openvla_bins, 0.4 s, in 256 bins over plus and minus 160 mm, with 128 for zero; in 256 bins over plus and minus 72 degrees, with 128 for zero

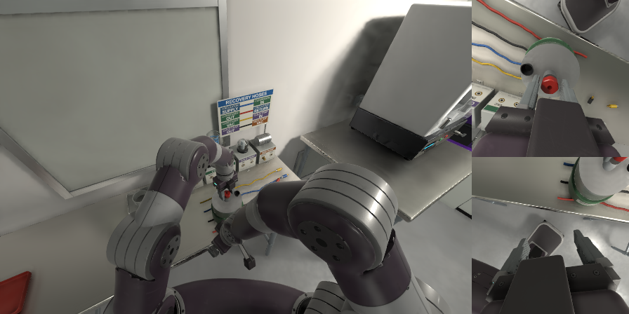R -43 286 609, -24 54 81, 68 -50 54, 91. L -42 163 795, 1 74 68, -76 44 -47, 43. Base. Camera 823, 0 -73 -69

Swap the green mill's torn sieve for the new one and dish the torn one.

128 128 128 128 128 128 247 128 128 128 129 182 177 115 128 128 128
